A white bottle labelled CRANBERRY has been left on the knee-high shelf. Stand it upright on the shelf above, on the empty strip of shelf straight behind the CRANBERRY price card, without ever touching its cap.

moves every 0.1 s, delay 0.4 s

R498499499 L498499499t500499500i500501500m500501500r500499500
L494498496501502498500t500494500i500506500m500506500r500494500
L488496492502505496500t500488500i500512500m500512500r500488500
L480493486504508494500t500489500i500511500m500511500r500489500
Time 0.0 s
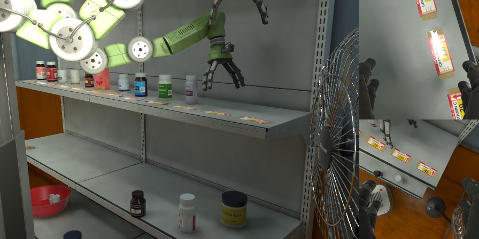C512 R540481492515589544596497473126t518426647i518574647m482574647r482426647e465467459 L541537561514595473410501456126t518574647i518426647m482426647r482574647e461503564

L474492481506510492500t500491500i500511500m500511500r500489500
L469494477507512491500t500494500i500511500m500511500r500489500
L467495475508514490500t500495500i500510500m500510500r500490500
R498500499 L466498475508515490500t500495500i500504500m500504500r500496500
L466501475509515491500t500493500i500503500m500503500r500497500
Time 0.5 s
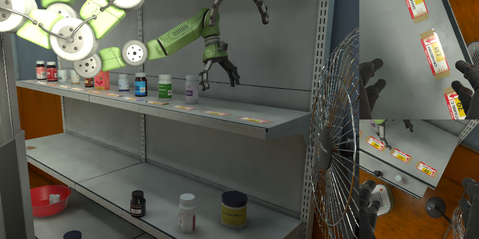C512 R541481492515589544596497473126t518426647i518574647m482574647r482426647e465467459 L536535558519595475407509464107t518562647i518438647m482438647r482562647e456506562

L466505476510514492500t500500501i500507500m500507500r500493500
L466508476510514492500t500491501i500522499m500522499r500478499
L467512477510514492500t500499500i500500499m500500499r500500499
L467515478510514492500t500498499i500494500m500494500r500506500
L468519479511514492500t500502499
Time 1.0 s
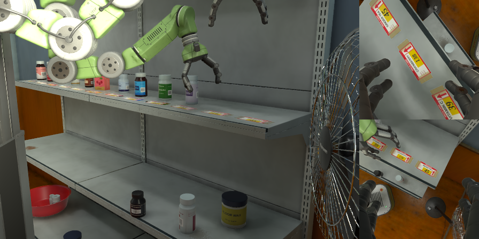C512 R540481491515589544596497473126t518426647i518574647m482574647r482426647e465467459 L520534545532593484405530491087t518552647i518449647m482449647r482551647e437517554

L470523481511514492500
L472526483512513493500
L474529484512513493500
L476531486512513493500
L478532487513513494500
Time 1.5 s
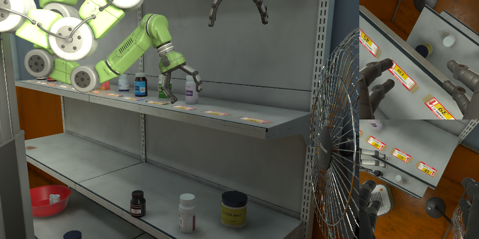C512 R540481491515589544596497473126t518426647i518574647m482574647r482426647e465467459 L505541535542590491412543518082t518550647i518452647m482452647r482548647e416529549

L481534489513512494500
L483536491513512494500
L484537493514512494500
L486538494514511494500
L488539495514511495500
